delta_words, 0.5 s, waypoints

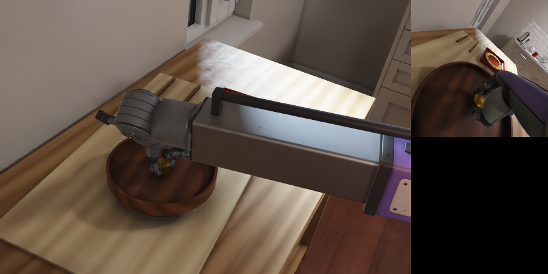R -27 634 695, -1 100 0, 48 1 88, 21, tips 15 29 122, 24 66 123, 6 65 122, -8 28 65, -17 31 57. Base. Camera 1484, 6 62 78, 100 -10 0

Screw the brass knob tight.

R up 1 away 1 ccw 15 tipright 1 open 5t500498500i500503500m500503500l500500501
